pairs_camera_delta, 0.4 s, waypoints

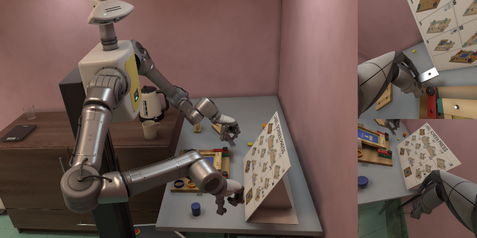R 170 304 1070, 11 89 45, 75 -37 54, 17, tips 16 27 122, 17 75 123, 7 47 80, -11 43 71. L 253 102 1557, 11 88 46, -95 23 -21, 9, tips 17 -32 122, 20 -65 123, 7 -49 67, -11 -47 60. Base. Camera 922, -11 -89 -45

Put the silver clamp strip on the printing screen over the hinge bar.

R: position x=+0 y=+0 z=+0 thumb thumb_x=+1 thumb_y=+1 thumb_z=+0 index index_x=+0 index_y=+0 index_z=+0 middle middle_x=+0 middle_y=+0 middle_z=+0 ring ring_x=+0 ring_y=+0 ring_z=+0 | L: position x=-61 y=+38 z=-84 rotation rx=+2.0 ry=+17.8 rz=+9.7 grip=-9 thumb thumb_x=+2 thumb_y=-16 thumb_z=-6 index index_x=+2 index_y=+13 index_z=-7 middle middle_x=+0 middle_y=+0 middle_z=+0 ring ring_x=+0 ring_y=+0 ring_z=+0 | base forward=+0 left=+0 turn_left=+0.0
